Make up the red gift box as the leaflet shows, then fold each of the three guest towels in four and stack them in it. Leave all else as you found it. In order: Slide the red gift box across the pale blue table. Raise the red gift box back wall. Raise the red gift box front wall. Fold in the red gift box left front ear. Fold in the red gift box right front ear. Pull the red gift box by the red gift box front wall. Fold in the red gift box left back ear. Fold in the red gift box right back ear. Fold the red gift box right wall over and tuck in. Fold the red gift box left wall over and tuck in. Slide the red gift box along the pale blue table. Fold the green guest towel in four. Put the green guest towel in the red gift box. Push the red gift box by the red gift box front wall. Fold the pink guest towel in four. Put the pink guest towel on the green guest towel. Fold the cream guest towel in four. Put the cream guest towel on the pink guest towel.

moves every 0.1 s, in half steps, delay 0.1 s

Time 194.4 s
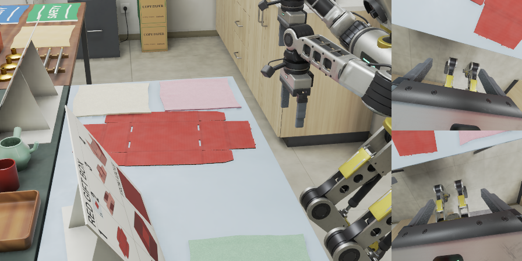C528 R572635623500600499486501599110e585593693 L564656557500600500486500599110e600612495

hold
B505500500
B518500500
B534500500
B543500500
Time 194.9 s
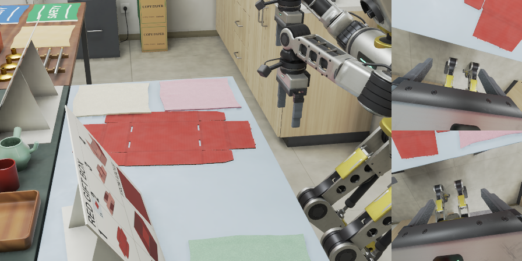C528 R562635622500600499485501599110e578593692 L555656556500600500486500599110e593612494

B542500500
B530500500
B513500500
hold
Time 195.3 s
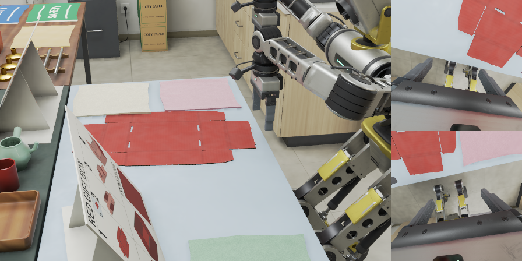C528 R551635620500600499486501599110e564593690 L544657554500600500486500599110e579612492

hold
hold
hold
hold
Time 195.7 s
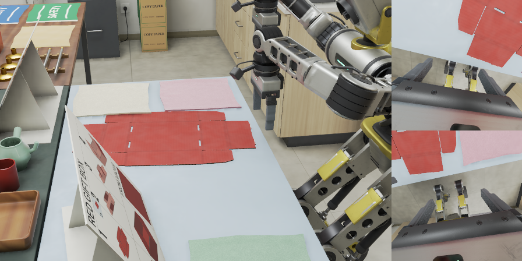C528 R552635620500600499485501599110e565593690 L545656554500600500486500599110e580612492

R485506494500500503497 L503504495503500500495
R466514487499502506491 L506506492506500501485
R447522479499502508500 L510510487508500501500
R433528475500504510494 L513514481511502501490
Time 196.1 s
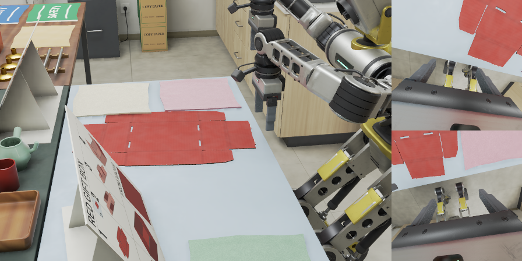C528 R545637618496600499486500599101e562594688 L546658553500600504486496599095e583614489

R426530473499504511500e479506471 L515514480513502503500
R425530472499504511494e479506471 L515514480513500503490
R426530473497504513500e477508469 L515514480511500501500
R426530473499502514494 L515514480513502500490
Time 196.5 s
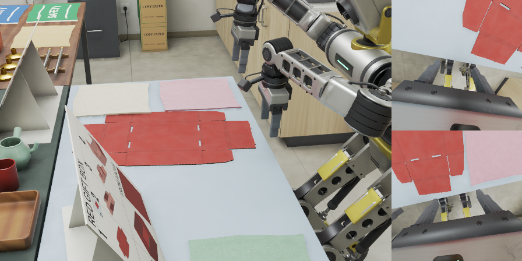C528 R527645611487599499490500599083e557595681 L549661547498599514487486598065e590618482

R424530474499502514500 L515514480514500501500
R425528472499504511494 L515514480513500503490
R425530472499504511500 L515514480511502501500
R426530473499504514494 L515514480511502501490
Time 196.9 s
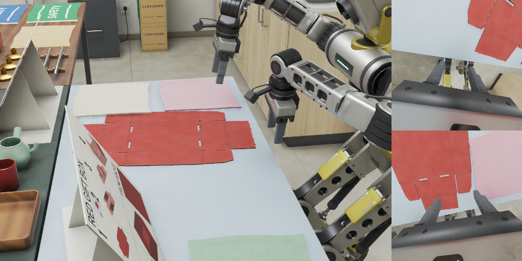C528 R512650606480598499492499600077e552599673 L552664544497597523488477597055e598623476

R426528473499504514500 L515514480511500501500
R425528472497504513494e483514457 L513514479514500501490
R425530472497502513500 L513514479514500501500
R426528473499502514494 L515514480511500501490
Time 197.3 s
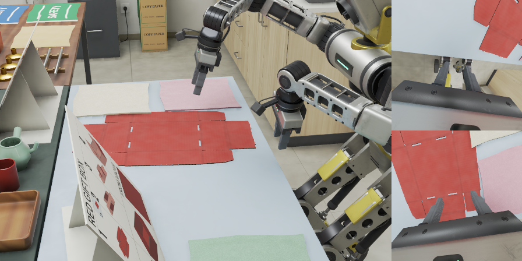C528 R494658600470595499495500600059e547603664 L556667539496594533488467594025e608627472

R426528473499504514500 L515512480511502501500
R426530473499504511496 L515512480513502503490
R431538476499504511500 L515514480513500503500
R437546480499502511500 L515514480511500501492
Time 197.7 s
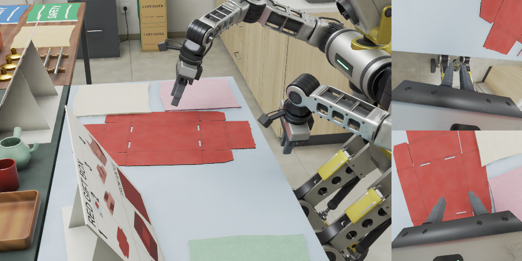C528 R479665595462593499498500600055e544610653 L559670534495591542489458590004e618631469

R446556485499502508500 L516512479511502501500
R455562490499500506500 L515512480511502501495
R466554494499500506500 L512510483511500501500
R476540496 L508508488508500501500
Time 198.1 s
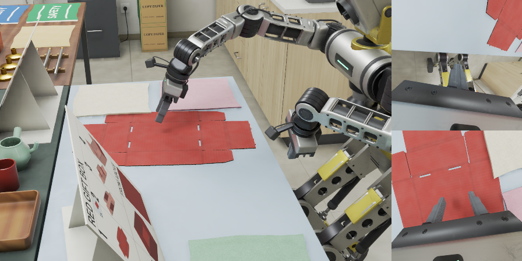C528 R471676593459591500498500600055e542619646 L561672531494587548490451587000e627633468

R489520496
hold
L500500500
R500500500
hold
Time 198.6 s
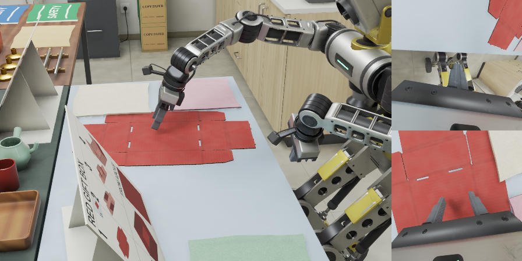C528 R469679592458591499498500600055e541621645 L562673530494587550491450586000e628633468

R500502500
R500504500
R500506500
R500508500
R500508500
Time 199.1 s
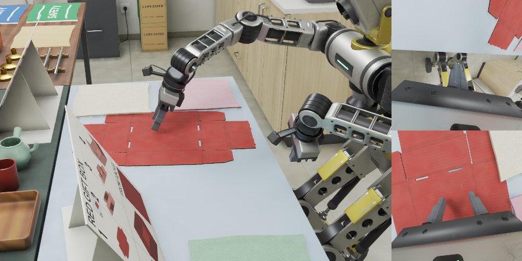C528 R469680592458591499498500600055e541621645 L562673530494587550491450586000e628633468

R500506500
R500506500
R500506500
R500506500
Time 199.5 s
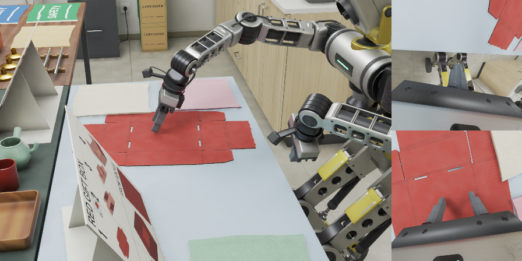C528 R469682592458591499498500600055e541622645 L562673530494587550491450586000e628633468

R500506500
R500508500
R500508500
R500506500
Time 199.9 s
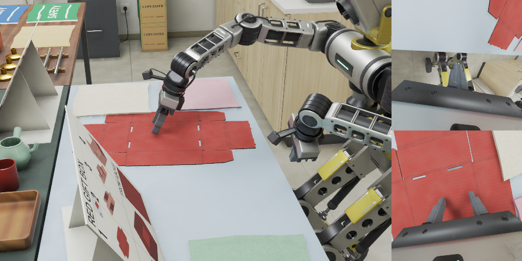C528 R469683592458591499498500600055e541623645 L562673530494587550491450586000e628633468

R500504500
R500504500
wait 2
R504504499500500500500
R510506497
R521506493
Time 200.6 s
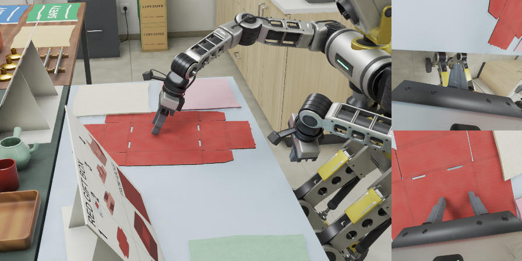C528 R469683592457590499498500600055e541622646 L562673530494587550491450586000e628633468

R529506489
R535508486502498499500
R538508487
R538508487500496497500
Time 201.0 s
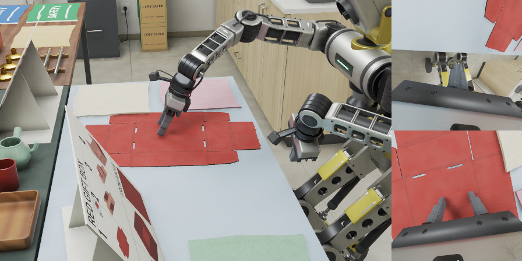C528 R475683590457590499498500600055e541620648 L562673530494587550491450586000e628633468

R538510487
R538510487
R540510485502498499500
R537510488
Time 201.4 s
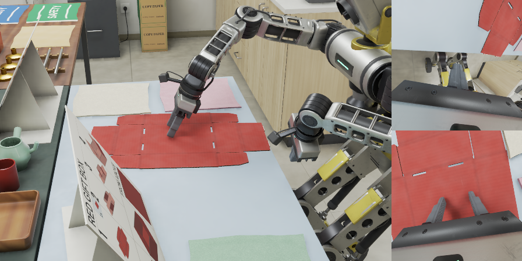C528 R484683587457590498496500600055e542617649 L562673530494587550491450586000e628633468

R528510490500498497500
R521510493
hold
hold
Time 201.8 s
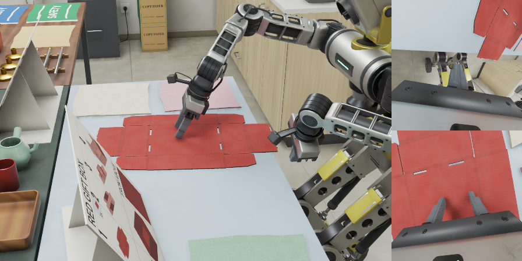C528 R487683586457590498496500600055e542616650 L562673530494587550491450586000e628633468

hold
R506508498
R516508500500498497500
R528508500
R543508501500496497500
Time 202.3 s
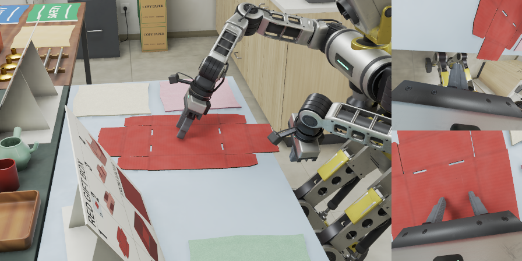C528 R489683586457590497495501600055e542616651 L562673530494587550491450586000e628633468

R555508501
R561508501500496497500
R564508502
R562508503502498496500
